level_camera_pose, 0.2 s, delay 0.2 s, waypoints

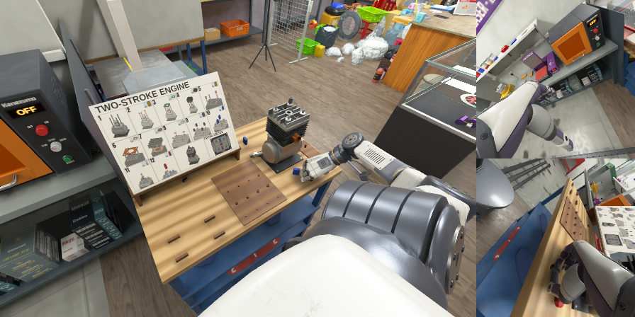R 285 688 532, -14 94 31, -92 0 -40, 5, tips 17 32 106, 18 59 107, 7 44 74, -10 40 66, -22 39 59. L -575 171 -158, 0 100 0, 70 0 -72, 96, tips 15 12 123, 21 -106 124, 4 -106 125, -13 -107 122, -28 -104 102. Base. Head -44 47. Camera 686, 0 73 68, 100 0 0
R571672383486594531408500460005t500500500i500500500m500500500r500500500l500500500 L356543211500600500570500428096t500500500i500500500m500500500r500500500l500500500 B500500500 E500500

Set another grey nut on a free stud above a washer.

R571672383486594532409500459000t501504499i501496499m500500495r500500495l502501496 E502500
